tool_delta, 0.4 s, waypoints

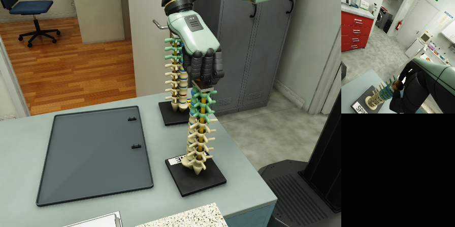R 74 344 595, 0 100 0, 53 0 -85, 18, tips 22 30 129, 23 82 130, 8 52 90, -13 48 79. Base. Camera 686, 0 60 80, 100 0 0

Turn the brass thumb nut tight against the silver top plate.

R500500501500500501493t500503500i500495500m500500500r500500500
